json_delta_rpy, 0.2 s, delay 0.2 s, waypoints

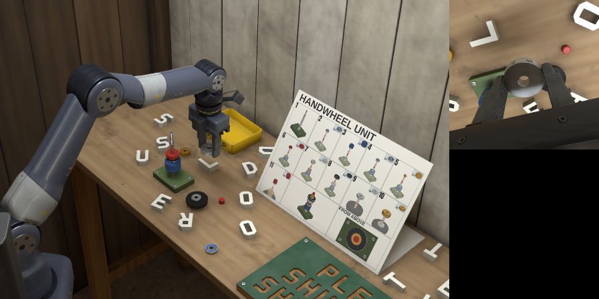R 411 -462 949, 0 1 -100, -80 -60 0, 44. Base. Camera -1140 -375 2153, 79 -7 -61, -8 -100 0

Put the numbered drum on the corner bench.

{"arm": {"position": {"x": -0.8, "y": -10.0, "z": -90.0}, "rotation": {"roll": 0.0, "pitch": -0.1, "yaw": 1.2}, "grip": 0.32}, "base": {"forward": -0.4, "left": -0.9, "turn_left": 0.0}}
